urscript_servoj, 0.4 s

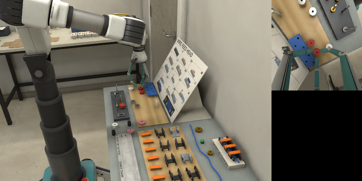R joints 72 0 -107 87 72 -73 -27, 462 171 39, 0 0 -100, -50 86 0, 34, tips 0 -23 200, 21 12 200, -21 12 200. Torso joints 485. Camera 279 -1098 715, 11 87 -49, 99 -15 -5
servoj([1.2524, -0.0045, -1.8710, 1.5259, 1.2501, -1.2751, -0.4705])
rq_move(205)
set_thumb([0.000, -0.023, 0.200])
set_index([0.021, 0.012, 0.200])
set_middle([-0.021, 0.012, 0.200])
set_torso([0.485])

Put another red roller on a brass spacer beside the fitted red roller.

servoj([1.2341, -0.0131, -1.8811, 1.4996, 1.2380, -1.2610, -0.4796])
set_middle([-0.020, 0.012, 0.199])
